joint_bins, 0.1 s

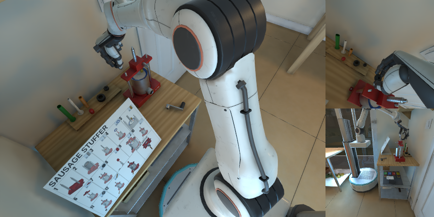R joints 16 27 90 3 36 -35, 730 -154 1038, -7 -5 -100, 100 -1 -7, 22, tips 22 45 176, 34 88 178, 8 90 178, -14 60 80, -31 60 72. Torso joints 571. Base. Camera 162 152 1614, 36 -37 -86, -77 -63 -5

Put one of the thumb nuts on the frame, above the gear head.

132 127 132 148 132 93 14 128 128 128 128 128 128 128 128 128 128 128 128 128 128 128 128 128 128 128
